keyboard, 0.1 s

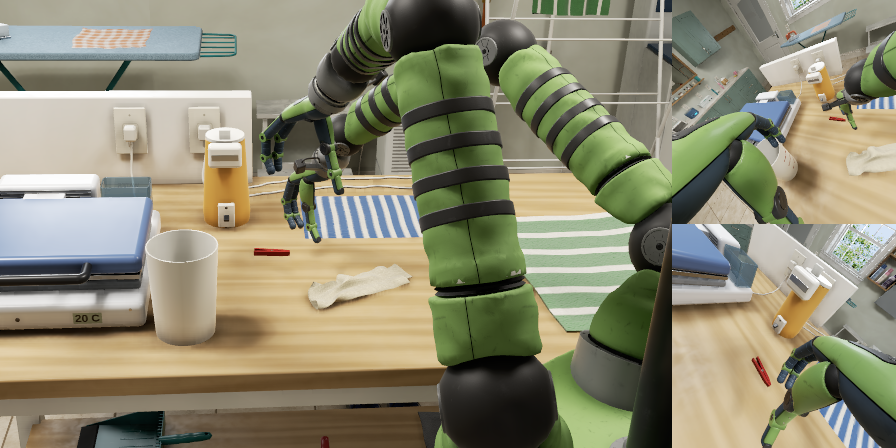R -38 842 1709, 0 100 -4, -55 3 83, 62, tips 15 -3 144, 23 75 144, 6 72 144. L -31 607 1423, 0 100 0, 77 0 -64, 118, tips 15 27 141, 23 -110 144, 6 -110 144. Camera 923, 1 44 90, 100 -3 0

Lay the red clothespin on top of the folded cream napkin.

R> a6 f1 w7 e4 x14 thumb 0 6 1 index 0 3 0 middle 0 1 0
